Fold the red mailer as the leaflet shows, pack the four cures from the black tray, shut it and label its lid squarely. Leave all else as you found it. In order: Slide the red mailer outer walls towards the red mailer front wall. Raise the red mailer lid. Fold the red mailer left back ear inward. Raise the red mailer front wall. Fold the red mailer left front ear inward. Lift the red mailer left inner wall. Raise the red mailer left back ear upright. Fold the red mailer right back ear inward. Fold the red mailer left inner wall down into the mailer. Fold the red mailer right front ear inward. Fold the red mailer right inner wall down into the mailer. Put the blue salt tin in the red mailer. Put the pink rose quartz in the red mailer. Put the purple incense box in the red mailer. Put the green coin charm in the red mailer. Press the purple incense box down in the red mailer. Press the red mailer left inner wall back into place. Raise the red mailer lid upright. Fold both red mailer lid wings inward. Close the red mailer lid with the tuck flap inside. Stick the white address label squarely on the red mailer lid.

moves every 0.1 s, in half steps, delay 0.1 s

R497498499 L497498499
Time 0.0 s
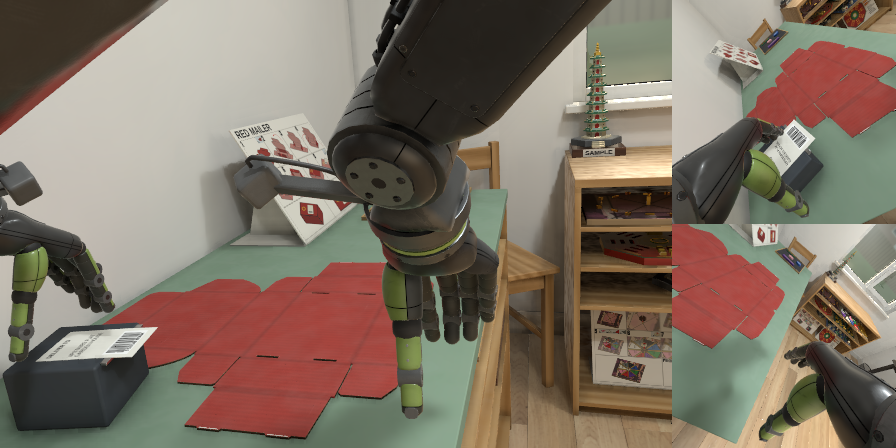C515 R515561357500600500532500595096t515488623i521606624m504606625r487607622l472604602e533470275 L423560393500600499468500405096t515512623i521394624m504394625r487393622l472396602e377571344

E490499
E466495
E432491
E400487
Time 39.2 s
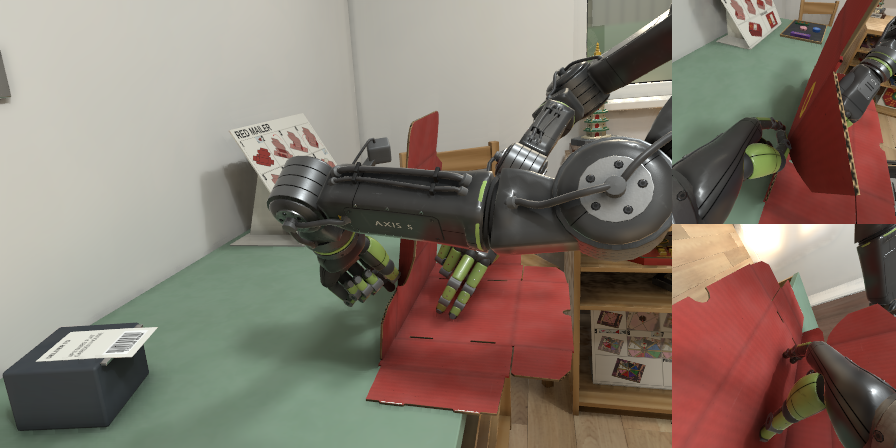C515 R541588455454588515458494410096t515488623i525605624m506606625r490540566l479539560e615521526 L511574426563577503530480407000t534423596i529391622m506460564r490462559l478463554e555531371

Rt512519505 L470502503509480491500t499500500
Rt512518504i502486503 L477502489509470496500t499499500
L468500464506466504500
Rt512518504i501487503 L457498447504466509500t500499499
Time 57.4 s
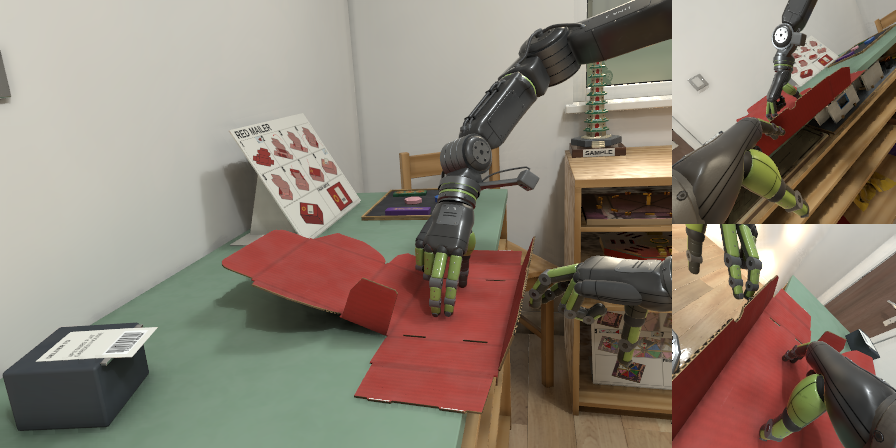C515 R539588456491600501456496410096t515488622i523600626m506607625r490540566l479539560e600504522 L570587411475589539567545441096t515512623i524396625m506393625r490460566l479461559e642543317

L459510422501506479500
Rt500505501i502495501 L455512424501508479500
L450510431502506481500
L433492461497504484500
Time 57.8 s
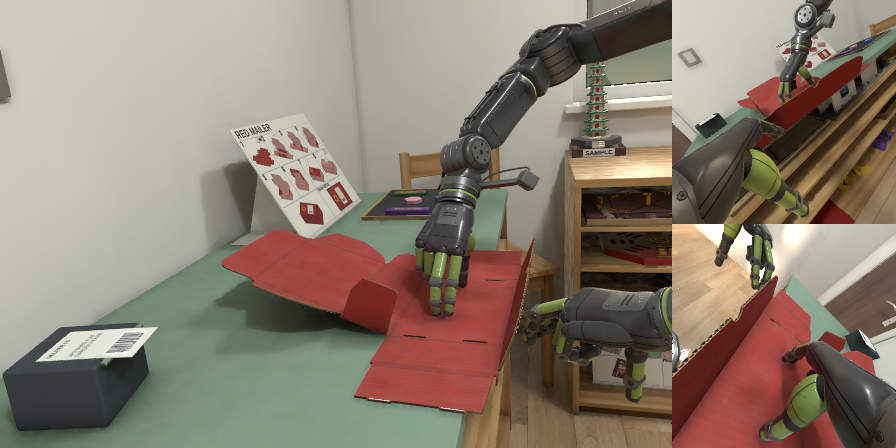C515 R539588456491600500456496410096t515488622i523599626m507606625r490540566l479539560e601505522 L561589395490590542570536438096t515512623i524396625m506394625r490460566l479461559e620528299

Ri501494501 L420470500491502486500
L423458539483500484500
Ri501494502 L440456564479502479500m500499500
Ri501493502 L462462573479512479500
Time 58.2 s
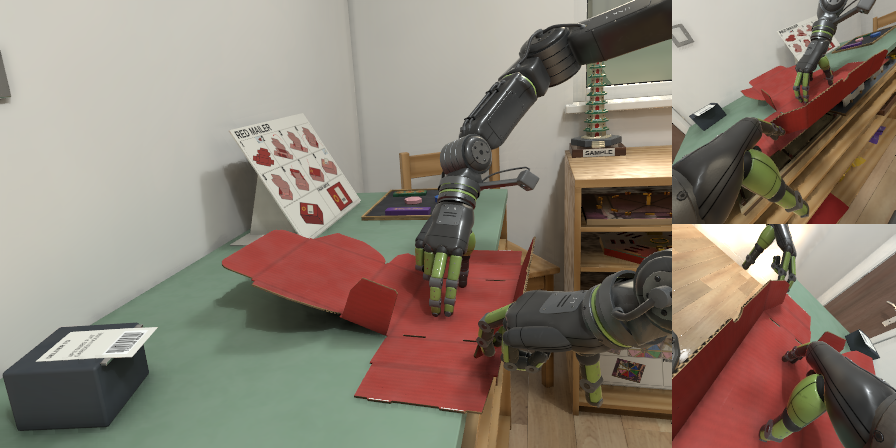C515 R539588455491600500456496410096t515488622i523599626m507606625r490540566l479539560e601505522 L547583396502594535573523436096t515512623i524397625m506394625r490460566l479461559e599527302

Ri502495501 L481470571481522483500
Ri502497500 L503480567482526484500i500496499
Rt500505501i502498500 L523490562485526487500
L547506548492524493500i500496499
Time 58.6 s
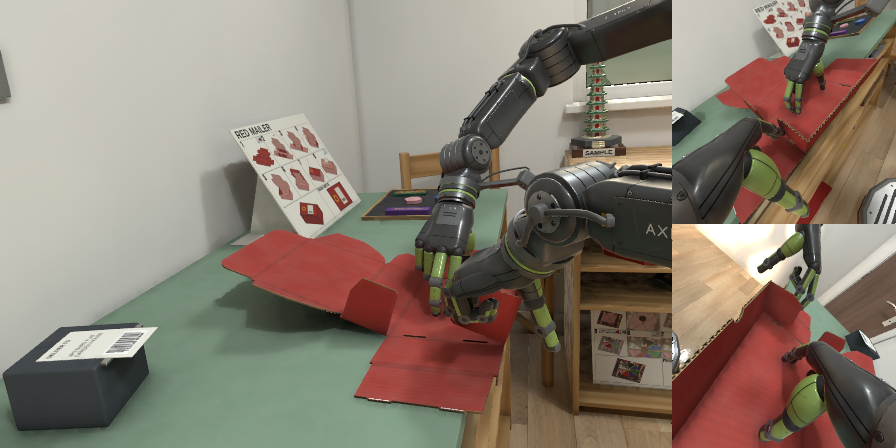C515 R539588455491600500456496410096t515488622i524599626m507606625r490540566l479539560e601505522 L545578410519596520564503423096t515512623i523395625m506394626r490460566l479461559e584534315

Ri501495501 L564516532497518499500i501497499
Rt500505501 L545512516500510500500
L512504503500502500500
L470490492500494500500i501500500
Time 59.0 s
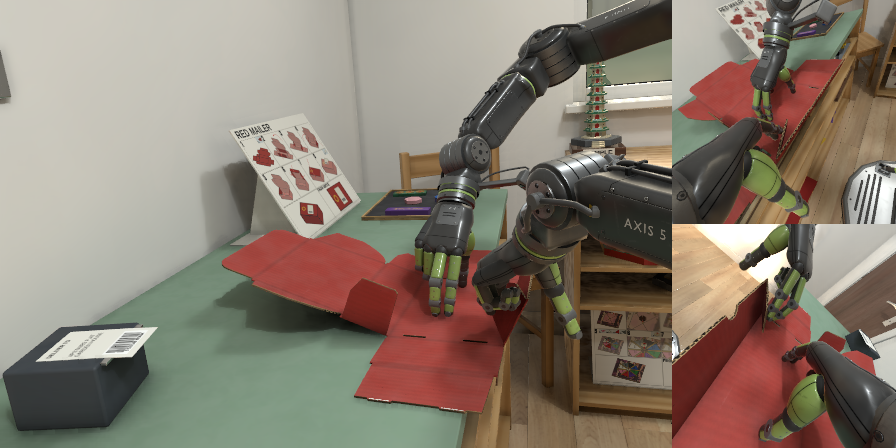C515 R539588456491600500456496410096t515488622i523599626m507606625r490540566l479539560e600505522 L555580416523596515555500417096t515512623i524392623m506394626r490460566l479461559e584537318

Ri501494502 L442482481502488499500i501501501
L443486468506482504500i500502501
Ri501496501 L461498454511476508500
Ri501498500 L482508444512476512500
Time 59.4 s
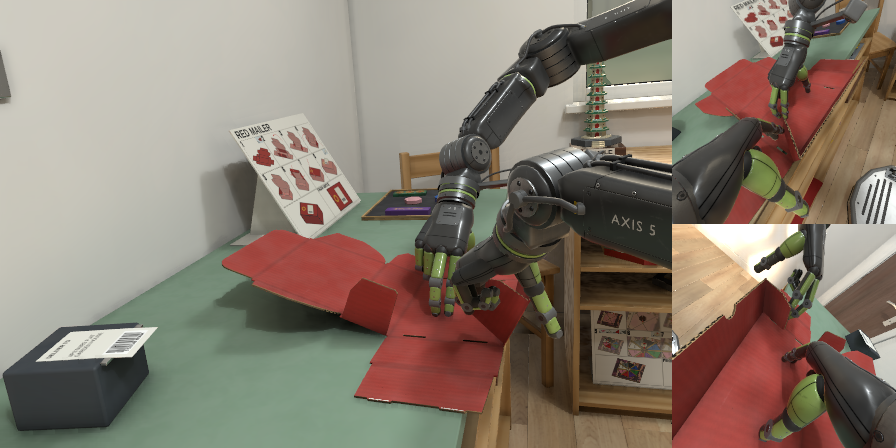C515 R539588456491600500456496410096t516488622i524598627m507606625r490540566l479539560e600504522 L545578411519596520564504423096t515512623i524394624m506394626r490460566l479461559e586533312

Ri501499500 L497512446513478514500
Ri501500500 L502508466510486511500i500501500
L502504490
Rt501505501i501500500 L498500501500500500500
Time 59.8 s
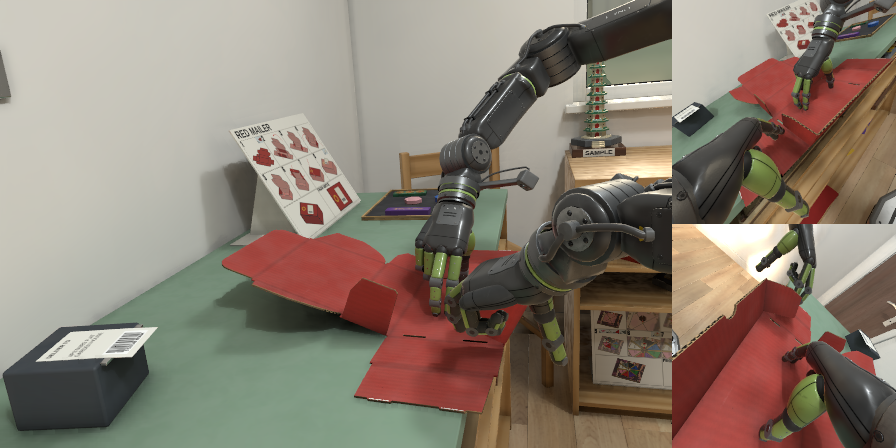C515 R539588456491600500456496410096t515488622i523599626m507606625r490540566l479539560e601505522 L544580402508595530572515433096t515512623i524395624m506394626r490460566l479461559e594528305

L499500503
hold
Ri501500500
hold
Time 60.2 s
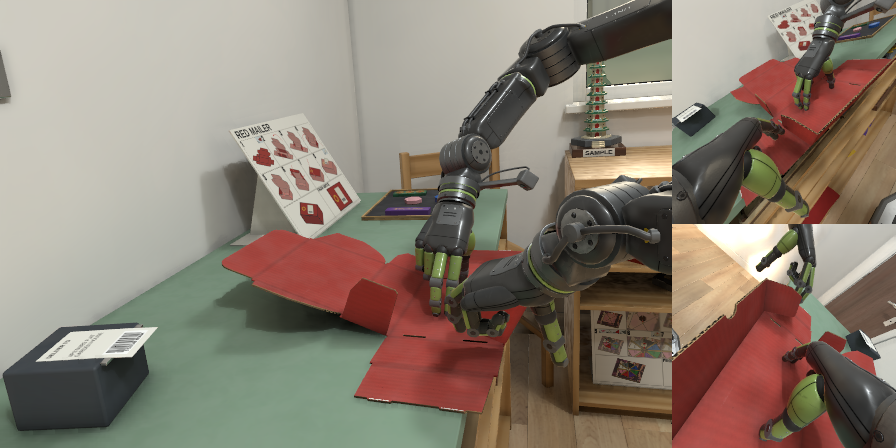C515 R539588456491600500456496410096t515488622i523599626m507606625r490540566l479539560e600504522 L544580402508595530572515432096t515512623i524395624m506394626r490460566l479461559e593528305

Ri502501500
Rm500500501
Rt501504501
Ri501502499m499500501
hold
Rt502505501i501503499
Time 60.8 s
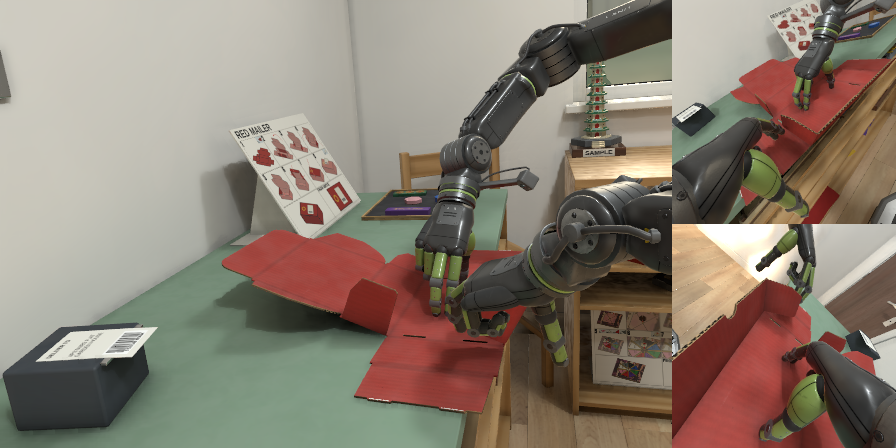C515 R539588456491600500456496410096t515488622i524600626m506606625r490540566l479539560e600504522 L544580402508595530572515432096t515512623i524395624m506394626r490460566l479461559e593528305

Ri501503499
hold
Rm500501501
Ri500499501
Ri500497501
Ri499498501
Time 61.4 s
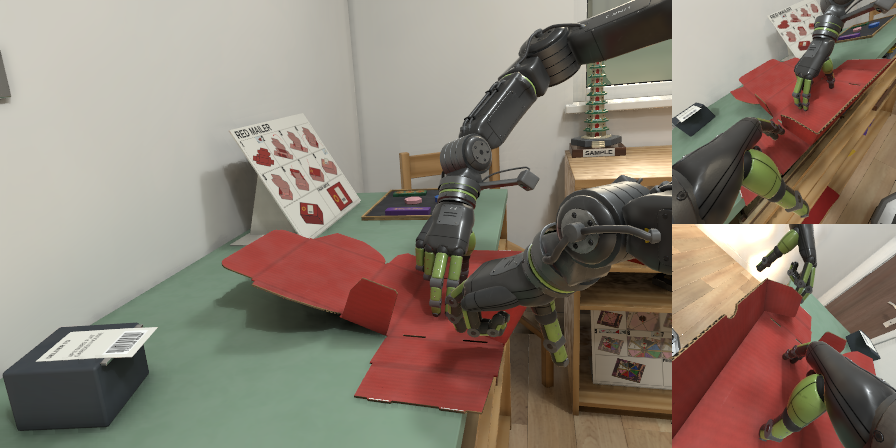C515 R539588456491600501457496410096t516488622i524602625m506606625r490540566l479539560e600504522 L544580402508595530572515432096t515512623i524395624m506394626r490460566l479461559e593528305

hold
Ri499499500
hold
Ri500501499m500502500
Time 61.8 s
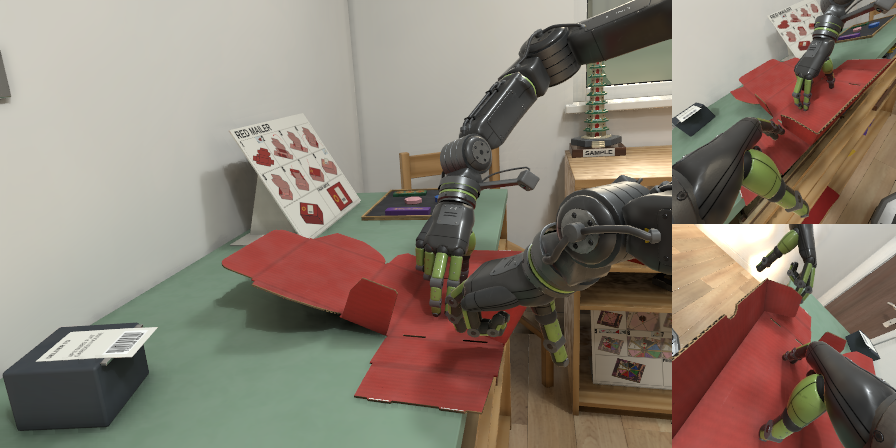C515 R539588456490600500457496410096t515488622i524600626m506606625r490540566l479539560e601505522 L544580402508595530572515432096t515512623i524395624m506394626r490460566l479461559e593528305

Rt503505501i500503499
Ri500505498
Ri500505498
Ri500506498
Ri500507497
hold
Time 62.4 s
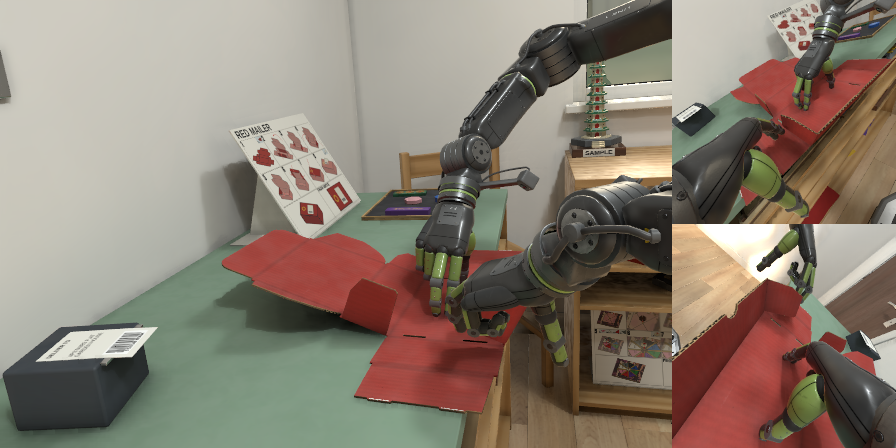C515 R539588456491600501457497410096t516488622i523603625m506606625r490540566l479539560e600504522 L544580402508595530572515432096t515512623i524395624m506394626r490460566l479461559e593528305

Ri501506498
hold
Ri501505498
Ri500499500m500502501
hold
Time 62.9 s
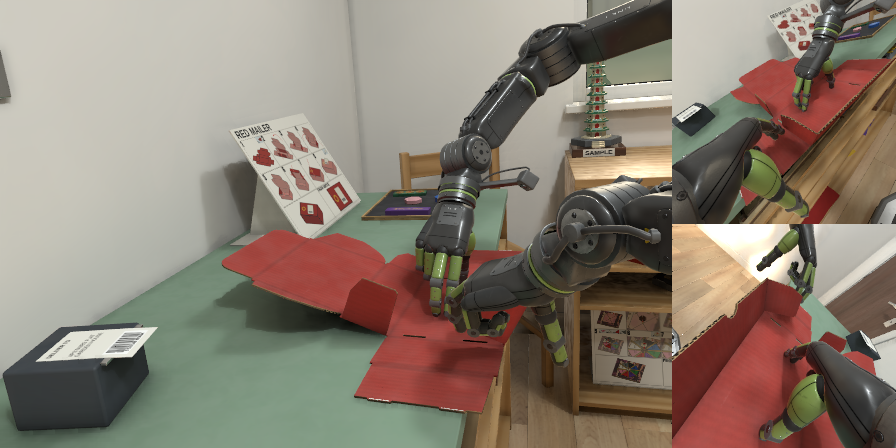C515 R539588456491600501457497410096t516488622i524608624m506606625r490540566l479539560e600504522 L544580402508595530572515432096t515512623i524395624m506394626r490460566l479461559e593528305

hold
Ri500502499
Ri500503499
Ri500504499
Ri500505498
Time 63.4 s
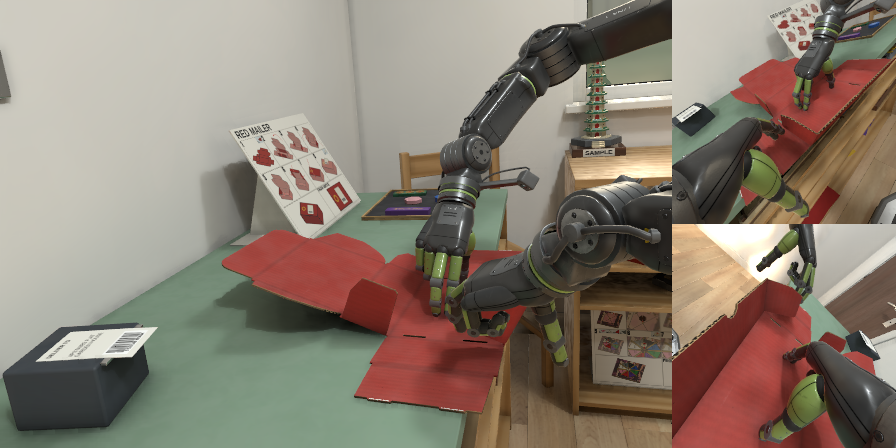C515 R539588456491600501457496410096t516488622i524604625m506606625r490540566l479539560e600504522 L544580402508595530572515432096t515512623i524395624m506394626r490460566l479461559e593528305

Ri500503499
Ri501500500
Ri500499500
hold
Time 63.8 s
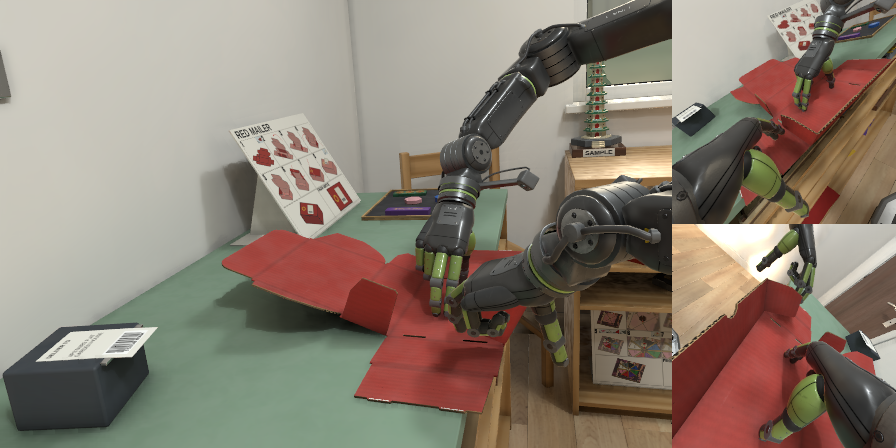C515 R539588456491600501457496410096t516488622i524606624m506606625r490540566l479539560e600504522 L544580402508595530572515432096t515512623i524395624m506394626r490460566l479461559e593528305

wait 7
Rm500503500
hold
hold
hold
Ri500500501
hold
hold
hold
hold
hold
Rm499503501
hold
hold
hold
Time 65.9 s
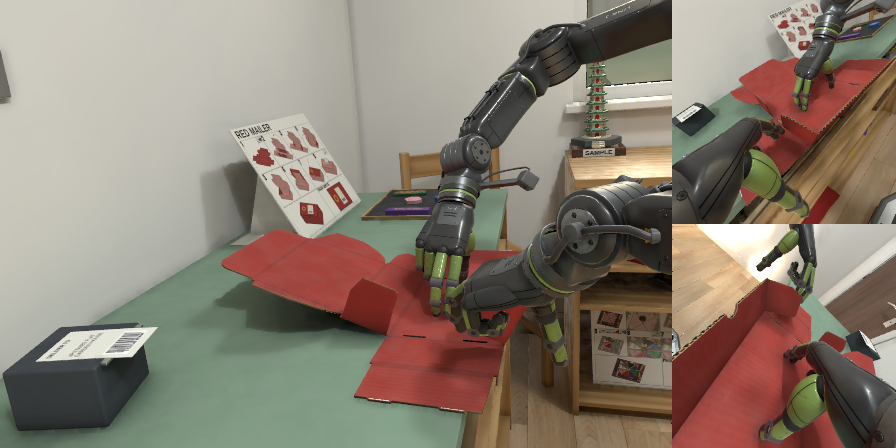C515 R539588456491600501457496410096t516488622i524606624m506606625r490540566l479539560e601504522 L544580402508595530572515432096t515512623i524395624m506394626r490460566l479461559e593528305

hold
hold
Rm500503500
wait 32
Rm500503500
hold
hold
hold
hold
hold
hold
hold
hold
hold
hold
L503488525492510493500
L512478549485520487500
L529480557485526487500
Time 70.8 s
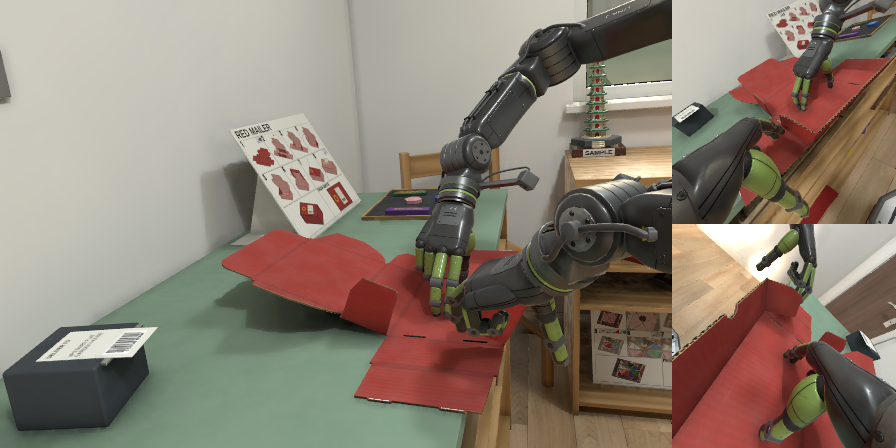C515 R539588456491600501457497410096t515488622i524606624m506606625r490540566l479539560e600504522 L545578405513596526569510429096t515512623i524395624m506394626r490460566l479461559e588531309

L547494548489526490500
L561516535493520494500
L564532523498514496500i500501501
L544524513
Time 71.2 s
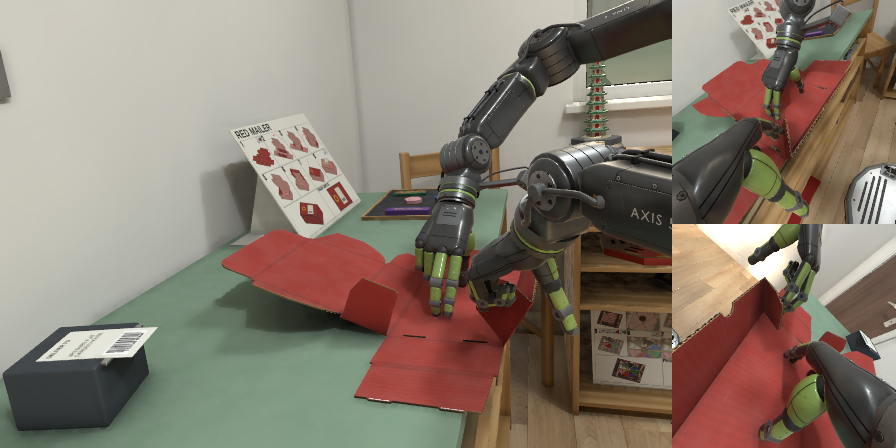C515 R539588456491600501457497410096t516488622i524606624m507606625r490540566l479539560e600504522 L556579414522596516557500418096t515512623i524394624m506394626r490460566l479461559e586536315

Rm499503501 L511506504500502500500i500501500
L471482494500496500500
L441468484500490500500
Rt503504501 L434474469504482505500
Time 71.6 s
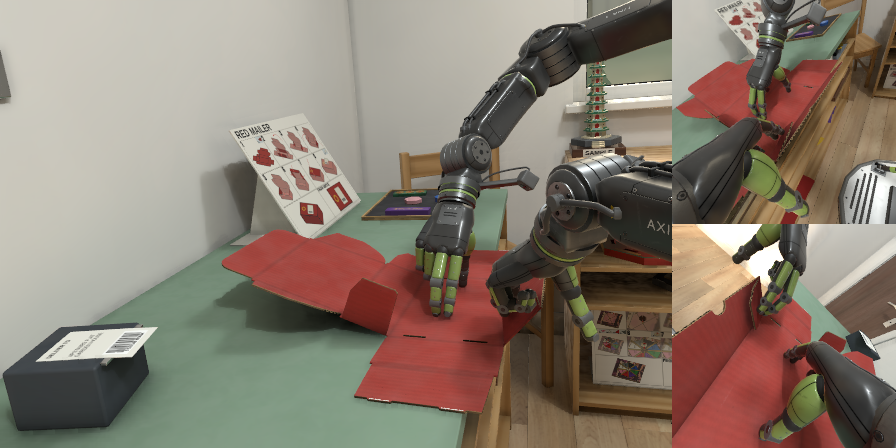C515 R539588456490600501457496410096t516488622i524606624m506606626r490540566l479539560e600504522 L555579414522596516558500418096t515512623i524395624m506394626r490460566l479461559e585534315

L444494458510476506500i500499500
L466510447514474511500
Rm499503500 L484518448516478515500
L497512466510486511500
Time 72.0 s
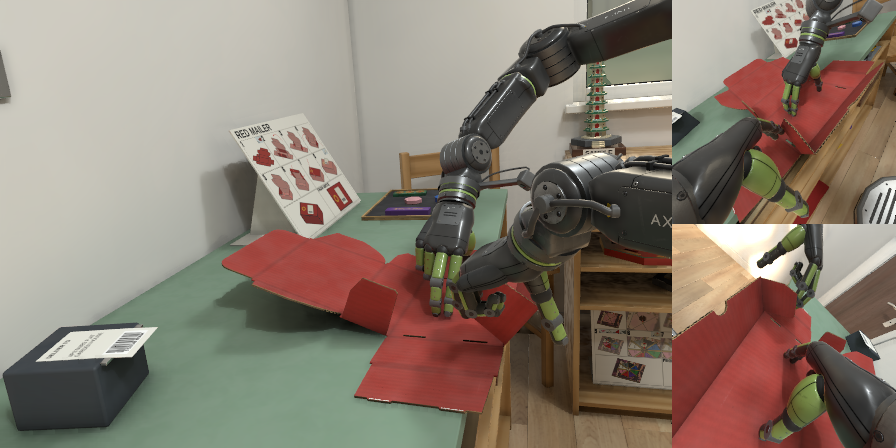C515 R539588456490600500457496410096t516488622i524606624m506606626r490540566l479539560e601504522 L545578404512596527570510429096t515512623i524394624m506394626r490460566l479461559e592528305

L499504489
hold
Rm500503500
hold
